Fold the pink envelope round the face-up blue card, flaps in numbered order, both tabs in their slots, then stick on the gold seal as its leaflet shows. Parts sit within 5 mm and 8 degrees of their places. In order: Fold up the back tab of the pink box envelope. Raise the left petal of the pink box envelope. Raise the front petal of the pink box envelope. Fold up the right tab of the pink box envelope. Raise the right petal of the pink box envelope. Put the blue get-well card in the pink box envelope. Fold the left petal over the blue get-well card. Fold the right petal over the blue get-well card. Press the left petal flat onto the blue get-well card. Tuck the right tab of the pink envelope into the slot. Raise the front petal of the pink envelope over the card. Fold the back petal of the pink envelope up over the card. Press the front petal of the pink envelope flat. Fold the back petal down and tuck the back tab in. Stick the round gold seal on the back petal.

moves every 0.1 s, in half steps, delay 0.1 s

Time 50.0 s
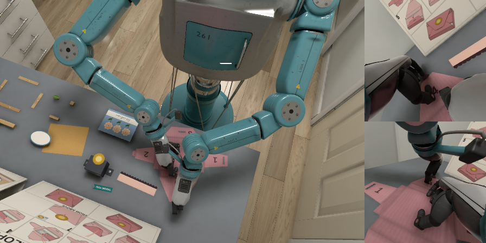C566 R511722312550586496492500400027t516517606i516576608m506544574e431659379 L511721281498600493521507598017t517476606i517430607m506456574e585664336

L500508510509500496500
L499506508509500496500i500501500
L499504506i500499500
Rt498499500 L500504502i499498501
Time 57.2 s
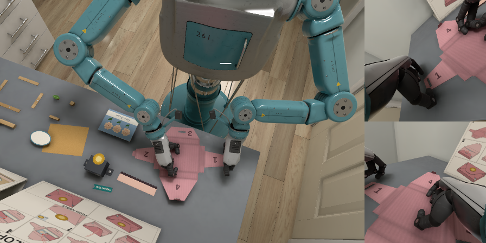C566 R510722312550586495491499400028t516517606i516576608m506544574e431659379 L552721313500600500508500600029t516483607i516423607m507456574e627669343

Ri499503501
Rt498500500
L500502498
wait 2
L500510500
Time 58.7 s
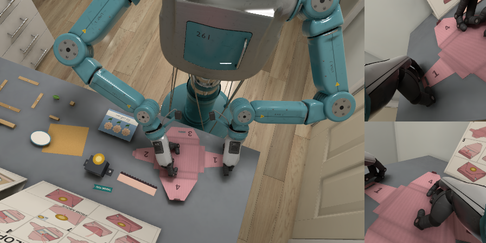C566 R510722312550586495492499400028t516517606i516577607m506544574e431659379 L552723313500600500507500600022t516479607i517428607m507456574e627670344

L500508500t501497498i500502498m500500497
L500504500m500500497
L500488500t501494499i501505499m500500497
L498472498m500500497
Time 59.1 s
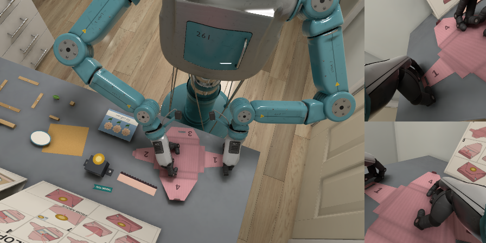C566 R510722312550586495492499400028t516517606i516576608m506544574e431659379 L552723313500600500507500600022t516478606i517427607m507456572e627670344

Ri499502502 L489454498m500500497
L480444500t500496499i500504499m500500497e482482479
L470446501t500497499i500503500m500500497e471484475
L464454502t500496499m500500497
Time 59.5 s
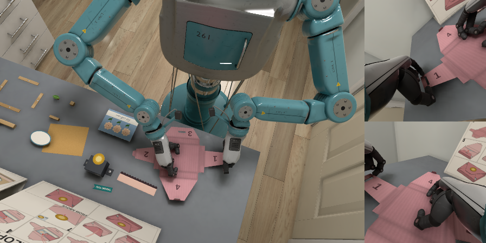C566 R510722312550586495492499400028t516517606i516576608m506544574e431659379 L550715313500600500507500600021t516478606i517428607m507456568e625668341

L462466501t501496499i501504499m500500497
L464474500t501496499
L478486500t501495499i501505499m500499498
hold
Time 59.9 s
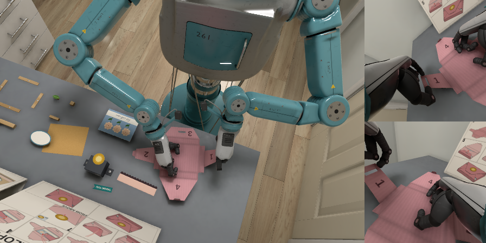C566 R510722312550586495492499400028t516517606i516576608m506544574e431659379 L542707314500600500507500600021t516478606i517428607m507456564e617667337

Ri499502501
hold
hold
L504504499t500497499i500503499
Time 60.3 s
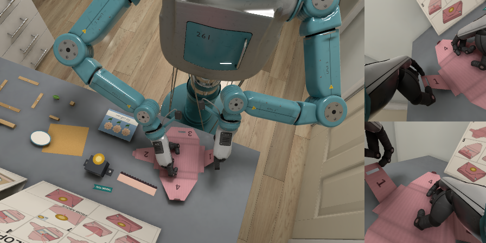C566 R510722312550586495492499400028t516517606i516576607m506544574e431659379 L541706314500600500507500600022t516478607i517428608m507455563e616667337

Rt499499500 L508506499t500500499i500501500
L510506498t500501500i500499500
L508502499t500502500i500498500
L506496497t500503501i500497500
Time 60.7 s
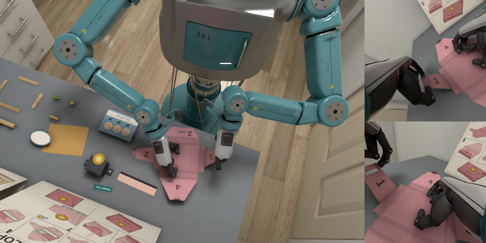C566 R510722312550586495492500400028t517517606i516576607m506544574e431659379 L543707314500600500507500600022t516478606i517428608m507455563e618667338

R498514502 L506488497t499506501i499494500m500501505
R498494502 L504484497t500505501m500500506
R499474504i499502502 L500484498500500502500t500501500i499500500m500500506
R500470512499500506500t499500500i499501501 L476490500500500510500t501499499i500502500m500500506
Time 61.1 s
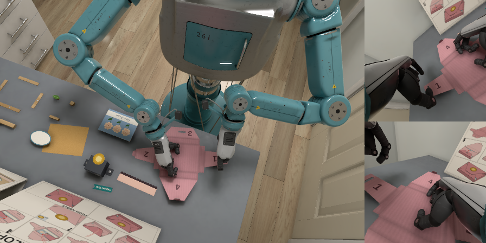C566 R510722312550587496492500400028t516517607i516577608m506544574e431659379 L544705314500600500507500600030t515484607i516422608m507456567e619666337

R499482527498500514500t500501500i500499499 L449500501502500522500
R497492541498500521500i501498499 L419514500504500534500m499501504e473522509
R495494552499502527500 L402528497504500544500e471530517
R496492556497502529500t501500500i500499499 L408552496502500546500m500500501e481542530
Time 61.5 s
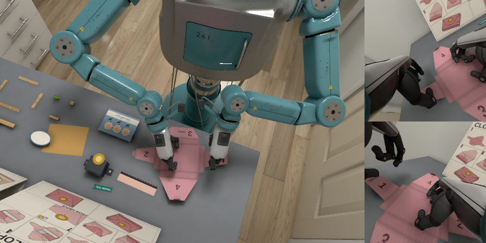C566 R510718317542591495492498400028t515517607i516577608m506544574e429657379 L534705314486599501507500600028t517483607i516424608m506456573e615668338

R498492555497500529500 L428570496502500544500e495548540
R498496557497500529500 L455572498503500538500
R498498555497500529500e516508487 L477564498501500530500
R498504555497500529500e522512484 L492546499
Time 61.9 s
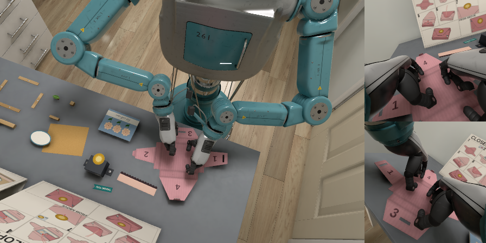C566 R508716329522597492491494401027t516517607i516576607m506544574e430658379 L517717313457590504507500600028t517483606i516424608m506456574e613677345

R500510549499500527500e526516485 L500532500499500506500
R500516535500502522500 L500520500
R502518520499502516500 L502518502
R501514508500500510500 Lt499500500
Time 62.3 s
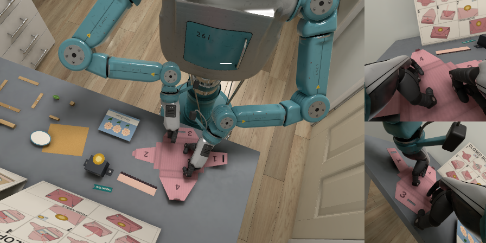C566 R507718339504599490492490401027t516517607i516576607m506544574e435661377 L515722313450586503507501600027t517483606i516424607m506456574e614680348

R500506502
Lt498500500
hold
R500502498 Li499499500
Li499499501
L502518500t497500500
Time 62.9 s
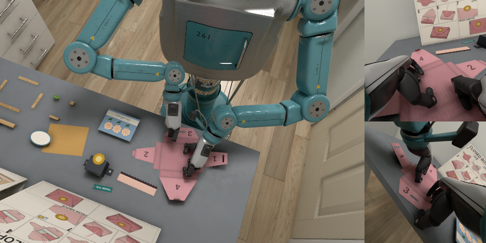C566 R507720340499599490493490401027t516517607i516576607m506544574e437663376 L515722313449586504508500600027t517482606i516424607m506456574e614680348

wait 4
R499500496
Lt497500501
hold
Li499499502
Lt496500501
